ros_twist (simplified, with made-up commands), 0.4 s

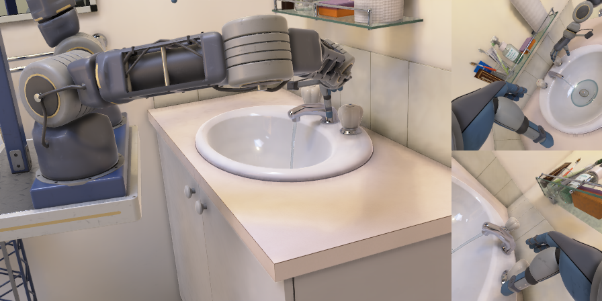R 762 100 955, 15 38 -91, 33 85 41, 81, tips 13 -8 104, 18 86 105, 4 86 105, -11 86 102. L 486 316 1209, 0 0 -100, -100 0 0, 81, tips 13 10 103, 18 -89 104, 3 -89 105, -11 -90 102. Camera 358 -1109 1316, 11 93 -35, 98 -15 -9

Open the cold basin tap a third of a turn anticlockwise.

right_twist: {linear: {x: -0.124, y: -0.086, z: 0.073}, angular: {x: 0.00, y: -0.01, z: -0.52}}
right_gripper: {position: 0.081}
right_thumb: {thumb_x: 0.000, thumb_y: 0.000, thumb_z: 0.000}
right_index: {index_x: 0.000, index_y: 0.000, index_z: 0.000}
right_middle: {middle_x: 0.000, middle_y: 0.000, middle_z: 0.000}
right_ring: {ring_x: 0.000, ring_y: 0.000, ring_z: 0.000}
left_twist: {linear: {x: 0.000, y: 0.000, z: 0.000}, angular: {x: 0.00, y: 0.00, z: 0.00}}
left_gripper: {position: 0.081}
left_thumb: {thumb_x: 0.000, thumb_y: 0.000, thumb_z: 0.000}
left_index: {index_x: 0.000, index_y: 0.000, index_z: 0.000}
left_middle: {middle_x: 0.000, middle_y: 0.000, middle_z: 0.000}
left_ring: {ring_x: 0.000, ring_y: 0.000, ring_z: 0.000}
